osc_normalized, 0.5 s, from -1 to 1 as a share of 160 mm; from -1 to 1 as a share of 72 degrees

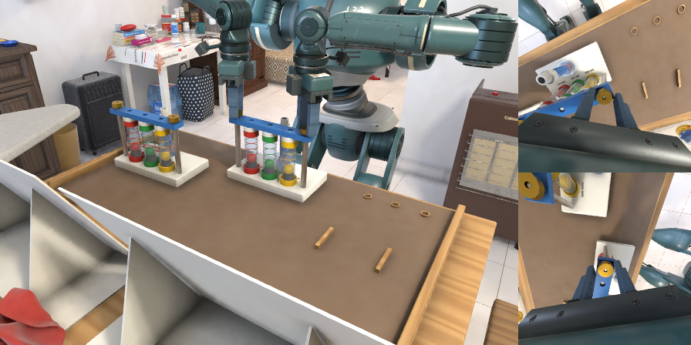R 413 -90 189, 1 0 -100, -93 -37 0, 34. L 411 96 187, 0 0 -100, 59 81 0, 34. Base. Camera 1152 466 526, -73 -49 -48, -55 83 0

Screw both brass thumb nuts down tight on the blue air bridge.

[-0.051, -0.304, 0.383, 0.000, -0.001, 0.050, -0.28, -0.046, 0.305, 0.390, 0.000, 0.000, 0.044, -0.27, 0.000, 0.000, 0.000]
